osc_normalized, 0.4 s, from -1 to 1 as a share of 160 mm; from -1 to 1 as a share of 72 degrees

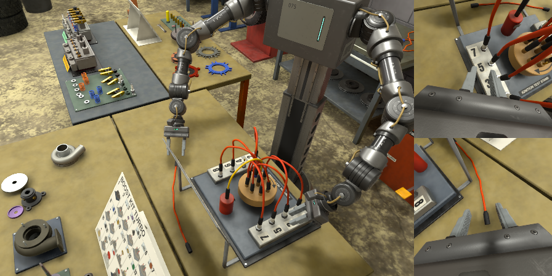R 668 -238 876, 56 44 -70, 61 -79 0, 56. L 670 347 948, 35 -53 -78, -84 -55 -1, 29. Base. Camera 1336 498 1876, -57 -47 -68, -65 76 2

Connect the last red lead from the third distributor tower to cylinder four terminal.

[-0.004, -0.002, -0.088, -0.003, 0.007, -0.006, 0.42, 0.000, 0.000, 0.000, 0.000, 0.000, 0.000, 0.48, 0.000, 0.000, 0.000]
